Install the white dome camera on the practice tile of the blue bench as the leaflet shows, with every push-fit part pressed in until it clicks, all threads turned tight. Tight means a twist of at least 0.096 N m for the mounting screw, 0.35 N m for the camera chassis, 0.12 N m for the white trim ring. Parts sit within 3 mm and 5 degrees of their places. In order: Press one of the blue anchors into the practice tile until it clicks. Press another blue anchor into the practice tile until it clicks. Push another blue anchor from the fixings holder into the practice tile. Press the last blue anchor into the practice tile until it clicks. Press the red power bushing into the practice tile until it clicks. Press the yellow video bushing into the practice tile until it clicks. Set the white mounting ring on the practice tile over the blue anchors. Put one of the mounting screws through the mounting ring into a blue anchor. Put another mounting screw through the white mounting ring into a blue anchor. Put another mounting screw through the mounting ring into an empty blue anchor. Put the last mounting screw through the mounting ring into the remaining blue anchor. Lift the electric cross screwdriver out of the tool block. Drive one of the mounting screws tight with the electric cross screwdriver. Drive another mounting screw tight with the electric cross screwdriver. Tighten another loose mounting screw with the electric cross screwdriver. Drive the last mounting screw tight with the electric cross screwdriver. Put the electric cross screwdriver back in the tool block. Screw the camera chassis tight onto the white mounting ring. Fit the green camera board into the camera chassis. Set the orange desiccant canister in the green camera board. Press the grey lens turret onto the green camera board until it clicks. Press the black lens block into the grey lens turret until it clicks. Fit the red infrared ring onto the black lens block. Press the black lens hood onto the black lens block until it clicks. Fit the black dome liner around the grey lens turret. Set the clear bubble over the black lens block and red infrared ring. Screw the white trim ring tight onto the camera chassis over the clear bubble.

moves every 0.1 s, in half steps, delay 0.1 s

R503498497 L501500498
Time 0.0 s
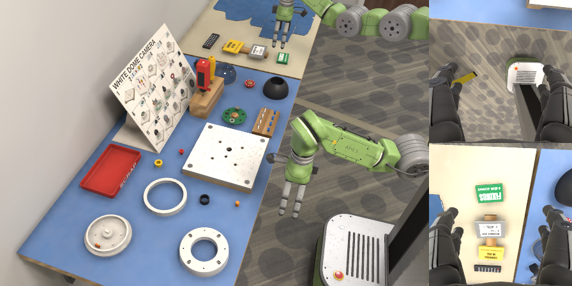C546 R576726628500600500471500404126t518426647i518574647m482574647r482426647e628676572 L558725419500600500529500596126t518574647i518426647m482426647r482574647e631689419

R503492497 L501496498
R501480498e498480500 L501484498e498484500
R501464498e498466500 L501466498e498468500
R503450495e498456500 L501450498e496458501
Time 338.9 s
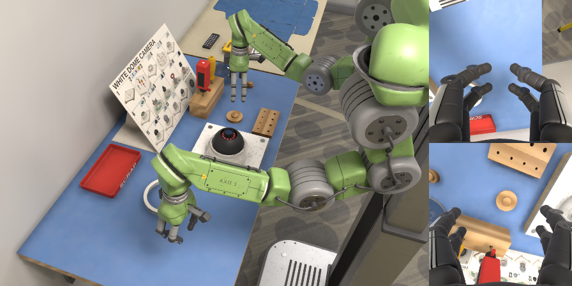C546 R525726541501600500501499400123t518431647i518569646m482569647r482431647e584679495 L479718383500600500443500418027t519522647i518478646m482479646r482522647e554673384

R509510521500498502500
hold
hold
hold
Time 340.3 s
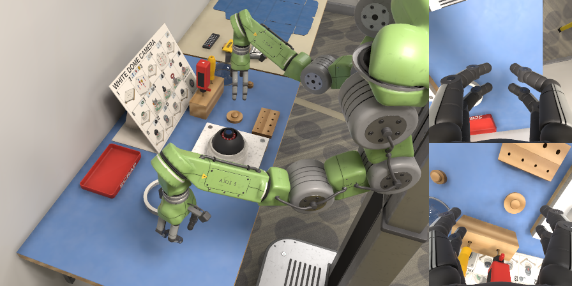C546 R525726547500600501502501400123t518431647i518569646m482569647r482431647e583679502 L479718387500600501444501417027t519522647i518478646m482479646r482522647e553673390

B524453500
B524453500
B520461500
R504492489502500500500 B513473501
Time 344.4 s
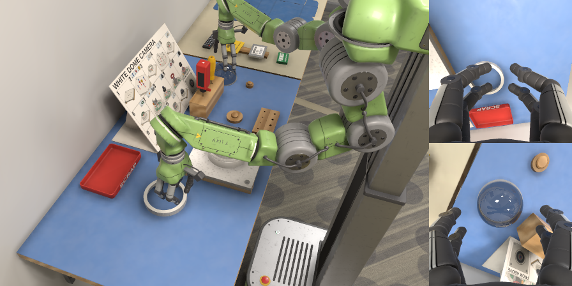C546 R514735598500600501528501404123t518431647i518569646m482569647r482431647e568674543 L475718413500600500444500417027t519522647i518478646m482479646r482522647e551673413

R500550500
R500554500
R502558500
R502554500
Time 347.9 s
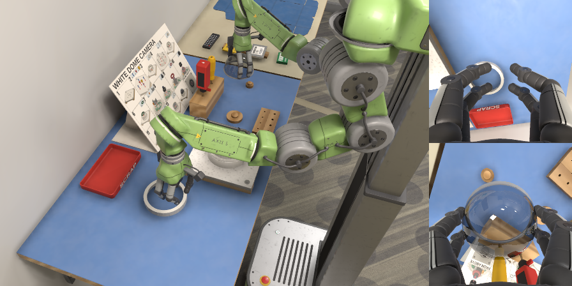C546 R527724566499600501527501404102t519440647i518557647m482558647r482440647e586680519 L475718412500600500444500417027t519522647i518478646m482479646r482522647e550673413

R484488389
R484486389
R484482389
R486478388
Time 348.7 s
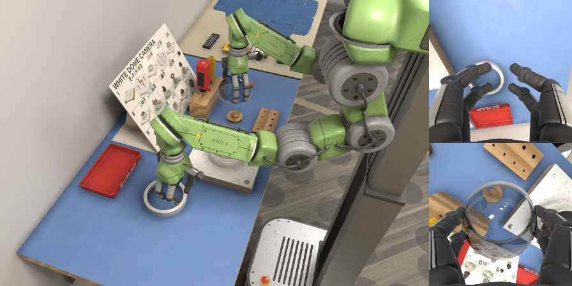C546 R520716520499600501527501404102t519440647i518557647m482558647r482440647e592678508 L475718412500600500444500417027t519522647i518478646m482479646r482522647e550673413

R486480388
R484484389
R486488388
R487498390
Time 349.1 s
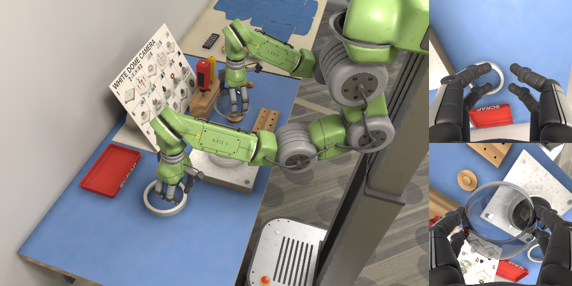C546 R517712498500600502528502404102t519440647i518557647m482558647r482440647e589677505 L475718412500600500444500417027t519522647i518478646m482479646r482522647e550673413

R487512392
R490534412
R494558448
R499566480
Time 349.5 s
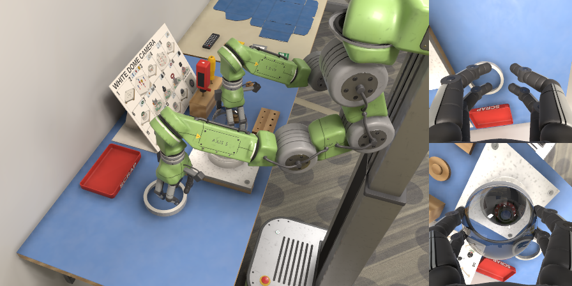C546 R514721480500600501528501404102t519440647i518557647m482558647r482440647e584683501 L475718412500600500444500417027t519522647i518478646m482479646r482522647e550673413

R503552495
R502532501498500500500
R502518501
R502512501
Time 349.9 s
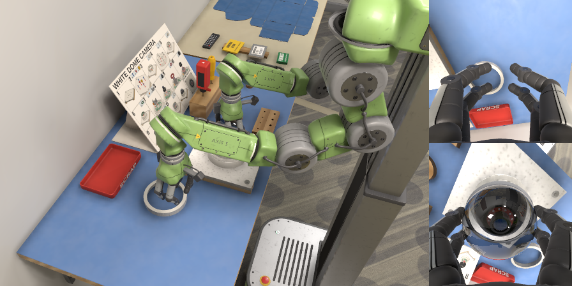C546 R514727480500600501528500404102t519440647i518557647m482558647r482440647e584688501 L475718412500600500444500417027t519522647i518478646m482479646r482522647e550673413

hold
hold
R502500500
hold
hold
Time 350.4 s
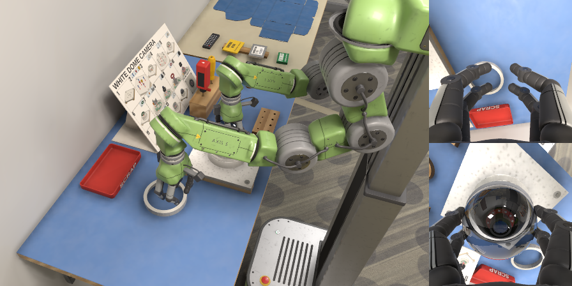C546 R514728479500600500528500404102t519440647i518557647m482558647r482440647e585688501 L475718412500600500444500417027t519522647i518478646m482479646r482522647e550673413

R502498501
hold
hold
R503498503
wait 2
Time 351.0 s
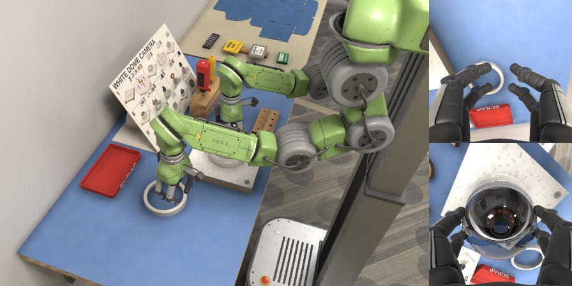C546 R514728480500600500528500404102t519440647i518557647m482558647r482440647e585688501 L475718412500600500444500417027t519522647i518478646m482479646r482522647e550673413

hold
R501504498
R503508495498500500500
R503510497
R502512500
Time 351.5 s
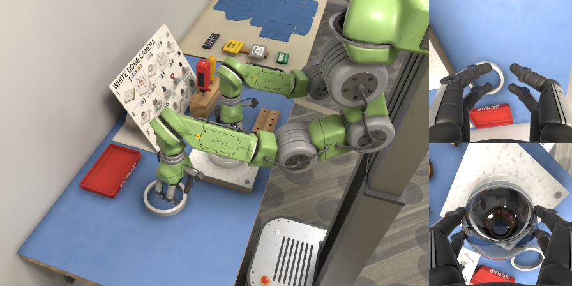C546 R514730479500600500528500404102t519440647i518557647m482558647r482440647e585689501 L475718412500600500444500417027t519522647i518478646m482479646r482522647e550673413

R502514500
R502514500
R502512501
R502508501t499511501i501481501m501482501r501520502
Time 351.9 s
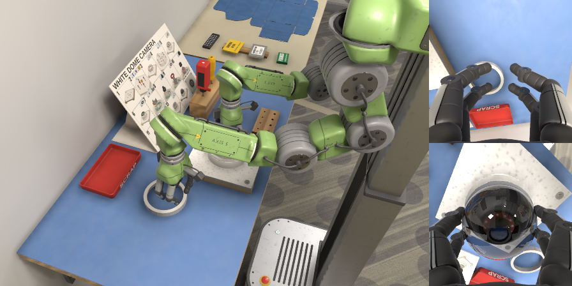C546 R514733479500600500528500404102t519440647i518557647m482558647r482440647e585690501 L475718412500600500444500417027t519522647i518478646m482479646r482522647e550673413

R502504501
hold
hold
R502502501t500506501i501491501m501491501r501510501 L496508511500488500500t500506500i500494500m500494500r500506500
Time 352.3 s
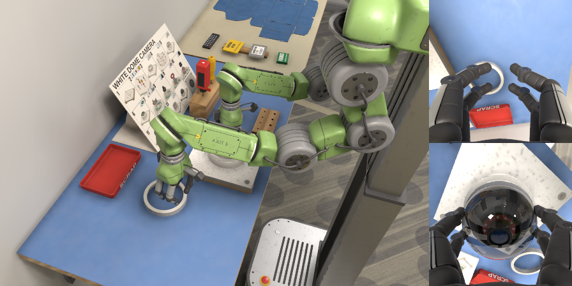C546 R514733479500600500528500404102t518439647i518557647m482558647r482440647e585691501 L475718412500600500444500417027t519522647i518478646m482479646r482522647e550673413

Rt501500500i500500501m500500501r500501500 L491516523500474500500t500511500i500489500m500488500r500511500
Rt500499500i500501500m500501500r500499500 L487526534500460500500t500516500i500484500m500483500r500516500
R502500501t500498500i500501500m500501500r500498500 L483532541500450500500t500517500i500482500m500481500r500518500
R504498499t499498500i500501500m500501500r500498500 L480538548500442500500t500518500i500481500m500481500r500519500
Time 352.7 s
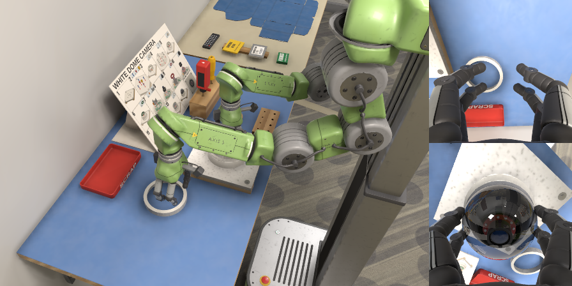C546 R514734479500600499528500404106t518437647i518560647m482560647r482438647e586691501 L472724420501600500472500404062t519540647i518461647m482461647r482539647e548674414

R504494499t500497500i500502500m500502500r500497500 L479540550500438502500t500518500i500481500m500481500r500520500
R502476500t500493500i500509500m500509500r500492500 L480540548500436502500t500518500i500481500m500481500r500520500
R502454501t500494500r500493500 L483538541500434502500t500520500i500481500m500481500r500519500
R502430501t500497500r500497500 L486534536500434502500t500518500i500481500m500481500r500519500
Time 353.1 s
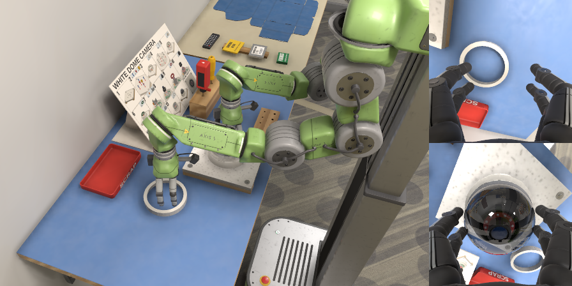C546 R514729479500600499528500404120t518431647i518567647m482567647r482431646e585689501 L468732428500600500512500401103t519560647i518441647m482441647r482559647e544674417

R503418505 L487534534500438502500t500516498i500481497m500481497r500518497
R506422525500504500500r500501500 L486542536500458502500t500516495i500482494m500482494r500518494
R510440553500510500500 L486554536500480502500t500513494i500487494r500512494
R513468575501522498500 L490554527500494502500t500510495m500492496
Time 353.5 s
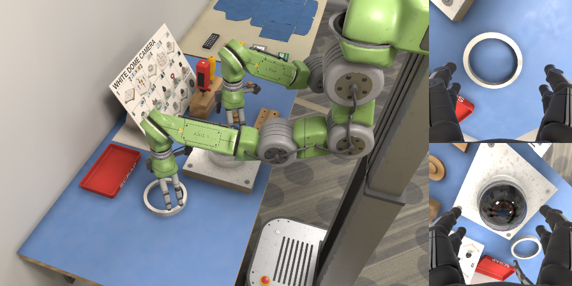C546 R515714484499600499525499403122t518431647i518569647m482569647r482431647e585680502 L464741435500600500543500410126t519581643i518420643m482420643r482580643e540675420

R515494589501534498500 L495546515
R517514599502538500500 L499526506t500501499
R518522605502538500500 Lt500499500
R519524607502538500500
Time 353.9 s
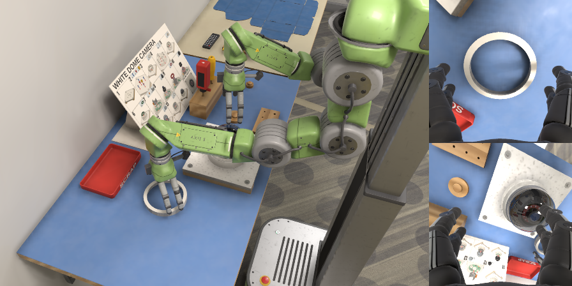C546 R518715504500600499500499400122t518431647i518569647m482569647r482431647e590680506 L463747437500600500543500410126t519585640i518417641m482416641r482583641e539677420

R518526605502538500500 L502498500500500500500
R517526592502538500500
R514522579502538500500
R510524568502528500500 L502498500
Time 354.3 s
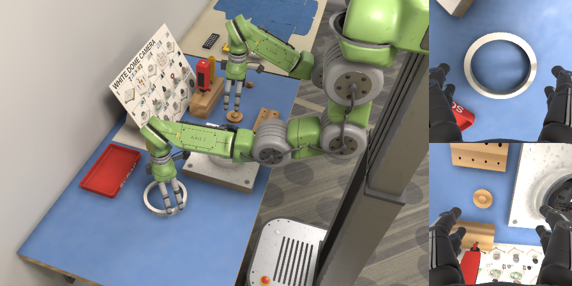C546 R521721525500600499470499405122t518431647i518569647m482569647r482431647e592684509 L463747437500600500543500410126t519584641i518416641m482416641r482583641e538677420

R510526561502516500500
R509530549502508500500
R508530535
R504520518
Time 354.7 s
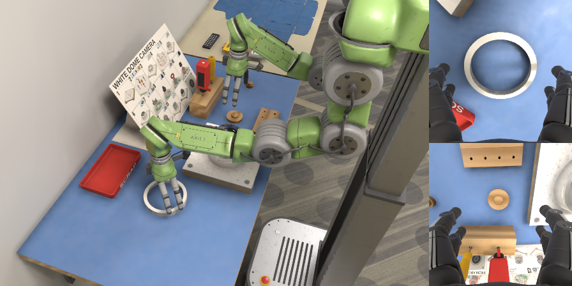C546 R522726534500600500465500406122t518431647i518569647m482569647r482431647e592688510 L463747437500600500543500410126t519584641i518416641m482416641r482583641e538677420

hold
hold
hold
hold
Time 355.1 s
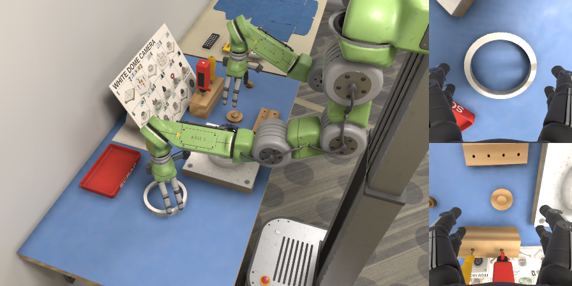C546 R522727535500600500465500406122t518431647i518569647m482569647r482431647e592689510 L463747437500600500543500410126t519584641i518416641m482416641r482583641e538677420

hold
R501500498
hold
hold
hold
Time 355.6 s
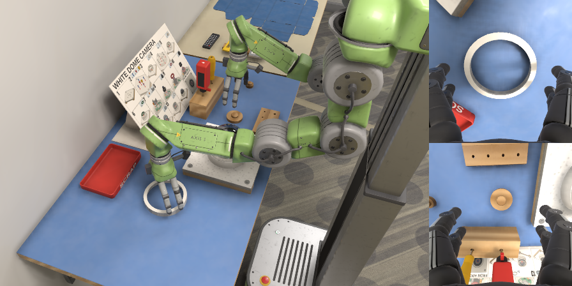C546 R522727534500600500465500406122t518431647i518569647m482569647r482431647e592689510 L463747437500600500543500410126t519584641i518416641m482416641r482583641e538677420

L502510500
L500522500
L500528500
L502528500
L502526500
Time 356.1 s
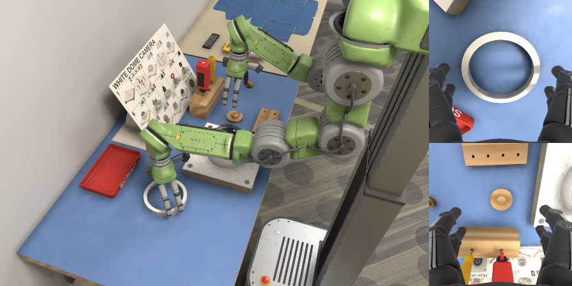C546 R522727534500600500465500406122t518431647i518569647m482569647r482431647e592689510 L463752437500600500543500410126t519584641i518416641m482416641r482583641e538678421

L502520500
L502510500
hold
hold
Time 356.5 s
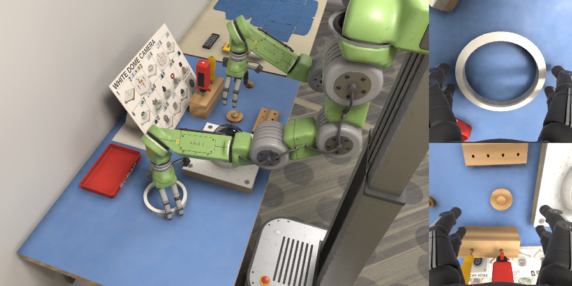C546 R522727534500600500465500406122t518431647i518569647m482569647r482431647e592689510 L463756437500600500543500410126t519584641i518416641m482416641r482583641e537679421

Lt500496502i500502501m500504502r500498501
Lt500494504i500504503m500506504r500496503
R502498500
Li500504502m500505503r500496502
Lt500497502i500505503m500507503r500494503
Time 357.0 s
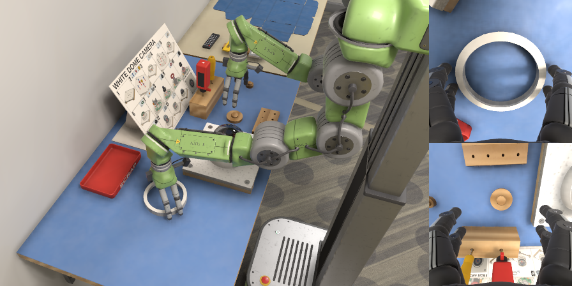C546 R522727534500600500465500406122t518431647i518569647m482569647r482431647e592689510 L463756437500600500543500410126t519579644i518420643m482421644r482580643e537679421

Lt500497502i500505503m500508502r500494503
Lt500497501r500496502
Lt500496501i500505502m500505500r500496501
Lt500501499i500506501m500500501r500501500
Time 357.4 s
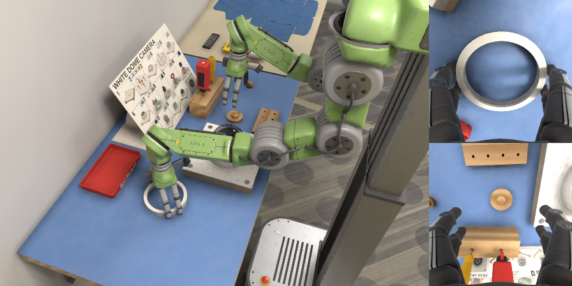C546 R522727534500600500465500406122t518431647i518569647m482569647r482431647e592689510 L463756437500600500543500410126t519575646i518426646m482428646r482575646e537679421

Lm500500501
Lt500499500i500501500m500504501r500496501
Lt500488504i500512504m500519504r500479506
Lt500478506i500529506m500533505r500466507
Lt500472507i500543506m500543504r500457506
L502496500t499474506i500542505m500543504
L502478500
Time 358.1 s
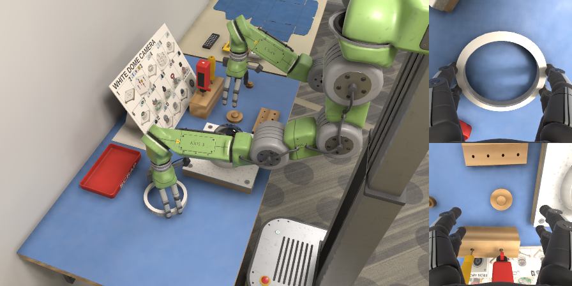C546 R522727534500600500465500406122t518431647i518569647m482569647r482431647e592689510 L463755437500600500543500410126t520573646i518431647m482430647r482573646e537679421

L504458501i500539504
L510434506
L516420515500498500500
L527412529500486500500
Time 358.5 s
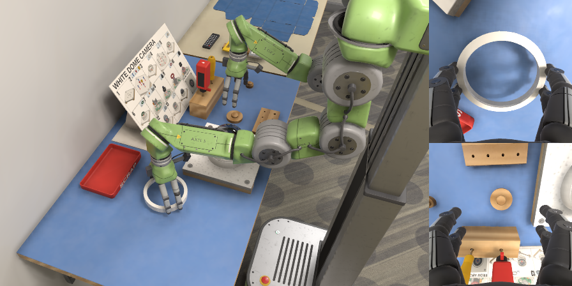C546 R522727534500600500465500406122t518431647i518569647m482569647r482431647e592689510 L465743439499600500544500410126t519573646i518431648m482431647r482573646e540676421

L541414542500474500500
L552422554500460498500
L560432564500450498500
L567438567500444498500
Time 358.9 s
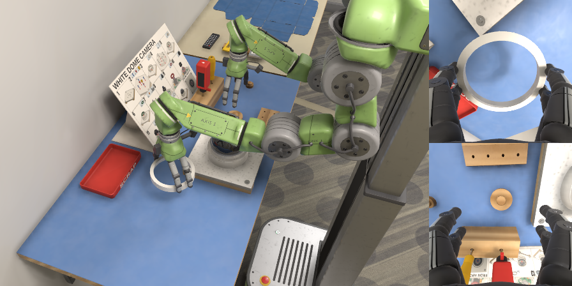C546 R523727534500600500465500406122t518431647i518569647m482569647r482431647e592689510 L474727449499600500565501424126t519573646i518431648m482431647r482573646e547669422

L570442564501444498500e532480507
L574438555501454498500e533492502
L578436545501466498500e533496499
L581442541500468498500e532494497
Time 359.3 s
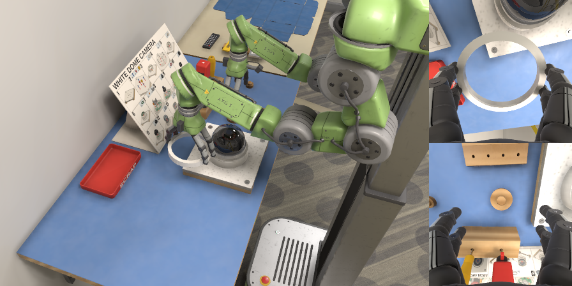C546 R522727534500600500465500406122t518431647i518569647m482569647r482431647e592689510 L487716460499600500585501448126t519573646i518431648m482431647r482573646e555667422

L582454543500462498500e530494495
L582470551501450498500m501543503r501458505e524496498
L580486559501440498500e517500504
Re498500500 L572506561500440498500e512512507
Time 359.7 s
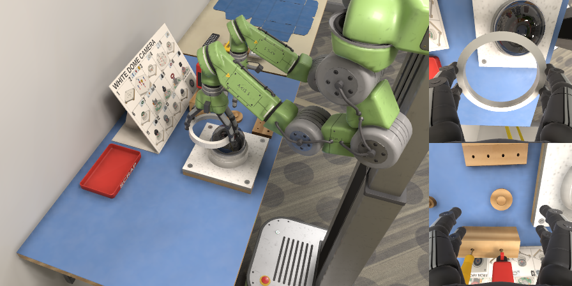C546 R523727534500600500465500406122t518431647i518569647m482569647r482431647e592689510 L503708469499600500597501476126t519574646i518431648m482431647r482573646e561666421

Re500498500 L562526553500448498500e508518506
Re500496500 L541552536501470498500e508524500
L523566517501488498500
L510560506
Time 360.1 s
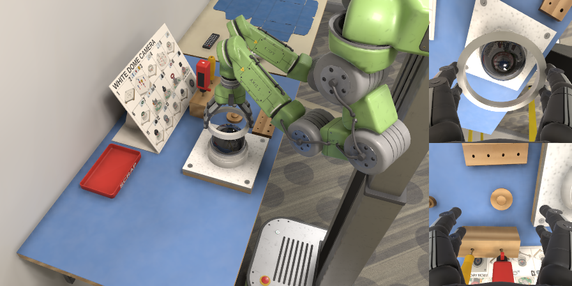C546 R522727535500600500465500406122t518431647i518569647m482569647r482431647e592688510 L514715479499600499600501506126t519574646i518431648m482431647r482573646e563671422

L504542501
L501524498
L501514498
Lt498475505i501539504m501544503r501459505
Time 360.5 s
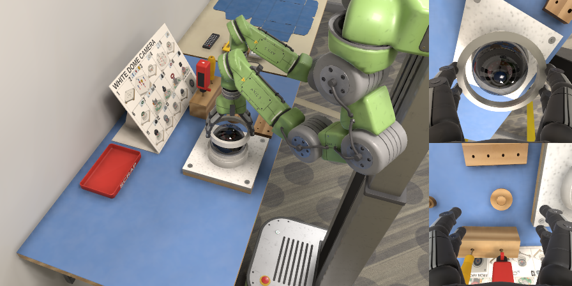C546 R522727534500600500465500406122t518431647i518569647m482569647r482431647e592688510 L514723479500600499600500506126t519574646i518431648m482431647r482573646e563674421

L502504500
hold
hold
hold
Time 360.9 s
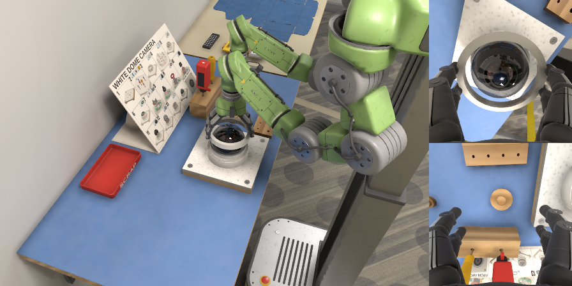C546 R522727535500600500465500406122t518431647i518569647m482569647r482431647e592688510 L514725479500600500600500506126t519574646i518431648m482431647r482573646e563674421

L501504498
L501510498502500500500
L500514498i501539504m501544503r501459505
L499518496504500501500t498476505i501539504m501544503r501459505
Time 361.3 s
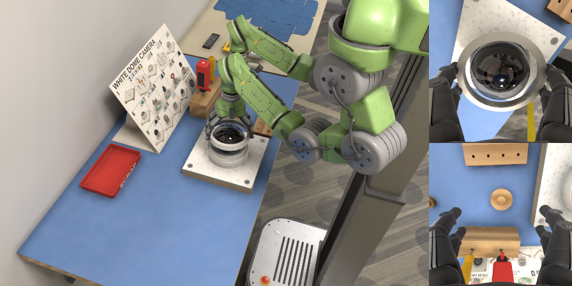C546 R522727534500600500465500406122t518431647i518569647m482569647r482431647e592688510 L514726479500600500600500506126t519574646i518431648m482431647r482573646e563675421

L500520498i501539504m501545503r501459505
L501522498504500499500i501539504m501545503r501459505
L500524498i501539504m501545503r501459505
L501526498i501539504m501545503r501459505
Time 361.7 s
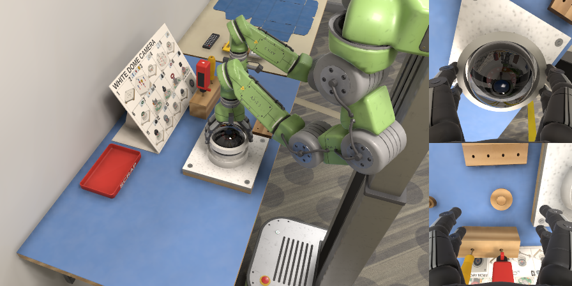C546 R523727534500600500465500406122t518431647i518569647m482569647r482431647e592688510 L514731479501600503600499506126t519574646i518431648m482431647r482573646e564677420

L501522498i501539504m501545503r501459505
L501518498i501539504m501545503r501459505
L501516498i501539504m501545503r501459505
L502514500i501539504m501545503r501459505
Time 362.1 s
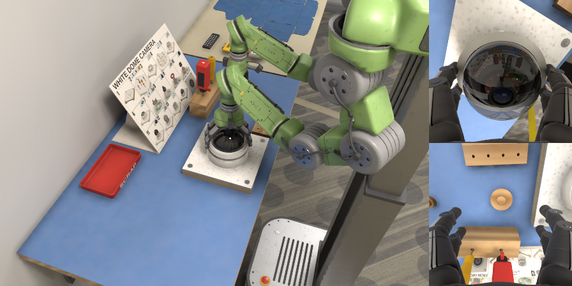C546 R522727535500600500465500406122t518431647i518569647m482569647r482431647e592688510 L514736479501600503600499506126t519574646i518431648m482431647r482573646e564679420

Li501538504m501545503r501459505
Li501539504m501545503r501458505
Li501538505m501545503r501458506
Li501538505m501545503r501458506
L501504498500506500500i501539505m501545503r501458506
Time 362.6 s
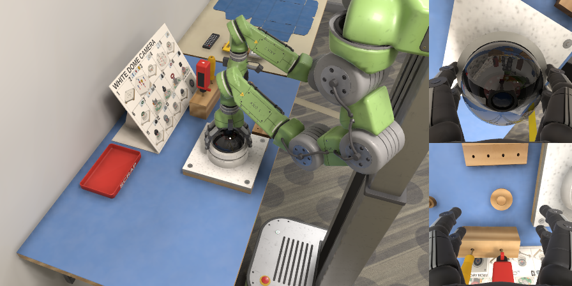C546 R523727534500600500465500406122t518431647i518569647m482569647r482431647e592688510 L514736479500600503600499506126t519574646i518431648m482431647r482573646e564679420

L501504498500526500500i501539504m501545503r501458505
L501504498500550500500i501539504m501545503r501458505
L502504500500574500500i501539504m501545503r501458505
L502504500500590500500i501538505m501545503r501458506
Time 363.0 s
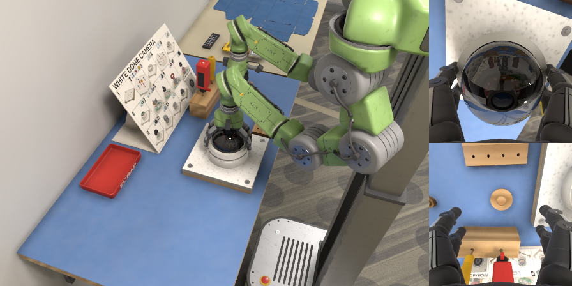C546 R523727534500600500465500406122t518431647i518569647m482569647r482431647e592688510 L514736479501600503597500474126t519574646i518431648m482431647r482573646e564680420

L502504500500598500500i501538505m501545503r501458506
L502504500500604500500i501538504m501545503r501458506
L502504500500606500500i501539505m501545503r501458506
L502504500500606502500i501538505m501545503r501458506
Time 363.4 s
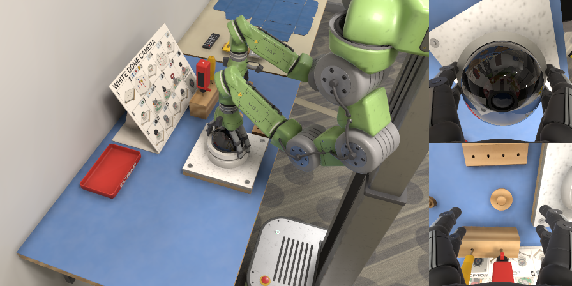C546 R523727534500600500465500406122t518431647i518569647m482569647r482431647e592688510 L514736480502600501555500417126t519574646i518431648m482431647r482573646e563682421

L502504500500606502500i501538505m501545503r501458506
L504504499500606500500i501538504m501545503r501458506
L504504499500606500500i501538504m501545503r501458506
L504504499500606500500i501538505m501545503r501458506
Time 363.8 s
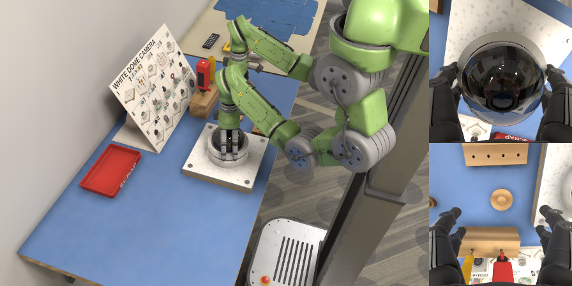C546 R523727534500600500465500406122t518431647i518569647m482569647r482431647e592688510 L514737480502600499474500403126t519574646i518431648m482431647r482573646e562684422

L503504497500606500500i501538505m501545503r501458506
L503502497500606500500i501538505m501546503r501458506
L503502497500606500500i501538505m501546503r501458506
L503502497500606502500i501538505m501546503r501458506
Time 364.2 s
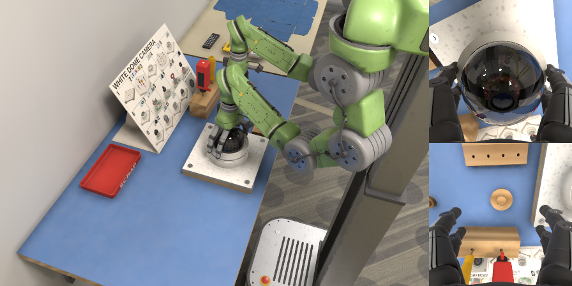C546 R523727535500600500465500406122t518431647i518569647m482569647r482431647e592688510 L515737480501600498420500440126t519574646i518431648m482431647r482573646e562686422

L503502497500606502500i501538505m501546503r501458506
L503502497498606500500i501538505m501546503r501458506
L501502498498606500500i501538505m501546503r501458506
L501502498500606502500i501538505m501546503r501458506
